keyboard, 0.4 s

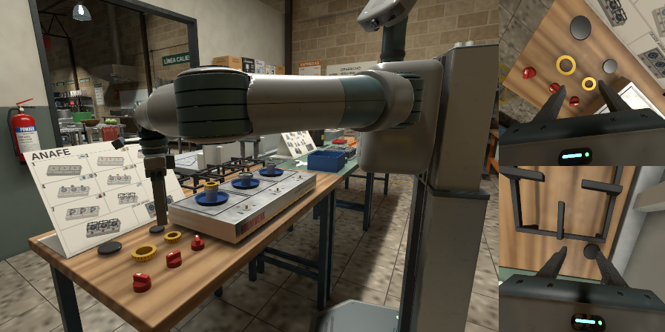R -9 335 1549, 0 100 0, -84 0 55, 74. L -239 280 668, 1 100 0, -28 0 96, 81. Base. Camera 375, -1 23 97, 100 3 0

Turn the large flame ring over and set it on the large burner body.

L> a28 f40 s36
